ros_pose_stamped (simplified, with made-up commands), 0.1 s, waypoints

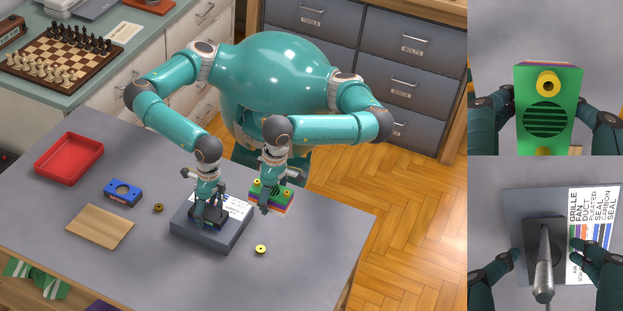R 554 -33 76, 0 0 -100, -99 14 0, 71, tips 0 -45 145, 12 43 146, -12 43 147. L 567 138 199, 0 1 -100, 99 -14 0, 48, tips 0 33 145, 12 -33 146, -12 -33 146. Base. Camera 1637 357 1366, -70 -21 -68, -32 95 3
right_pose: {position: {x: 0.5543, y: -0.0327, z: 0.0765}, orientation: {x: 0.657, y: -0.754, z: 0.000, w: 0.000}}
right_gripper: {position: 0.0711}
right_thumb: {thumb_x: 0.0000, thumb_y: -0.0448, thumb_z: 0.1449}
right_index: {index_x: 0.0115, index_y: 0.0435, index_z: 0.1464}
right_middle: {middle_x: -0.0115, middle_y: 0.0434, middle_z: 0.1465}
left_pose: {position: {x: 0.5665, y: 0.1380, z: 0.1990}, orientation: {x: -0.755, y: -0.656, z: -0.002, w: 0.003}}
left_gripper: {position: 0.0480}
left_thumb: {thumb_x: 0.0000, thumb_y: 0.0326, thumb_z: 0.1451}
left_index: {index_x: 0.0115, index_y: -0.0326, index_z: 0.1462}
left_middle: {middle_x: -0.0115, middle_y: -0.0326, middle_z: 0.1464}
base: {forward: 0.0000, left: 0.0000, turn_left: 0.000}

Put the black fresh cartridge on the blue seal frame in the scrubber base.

right_pose: {position: {x: 0.5537, y: -0.0325, z: 0.1242}, orientation: {x: 0.657, y: -0.753, z: 0.000, w: 0.000}}
right_gripper: {position: 0.0719}
right_thumb: {thumb_x: 0.0000, thumb_y: -0.0451, thumb_z: 0.1449}
right_index: {index_x: 0.0115, index_y: 0.0445, index_z: 0.1464}
right_middle: {middle_x: -0.0115, middle_y: 0.0444, middle_z: 0.1465}
left_pose: {position: {x: 0.5664, y: 0.1381, z: 0.1995}, orientation: {x: -0.755, y: -0.656, z: -0.005, w: 0.002}}
left_gripper: {position: 0.0330}
left_thumb: {thumb_x: 0.0000, thumb_y: 0.0083, thumb_z: 0.1377}
left_index: {index_x: 0.0115, index_y: -0.0145, index_z: 0.1421}
left_middle: {middle_x: -0.0115, middle_y: -0.0121, middle_z: 0.1414}
base: {forward: -0.0001, left: 0.0001, turn_left: 0.000}
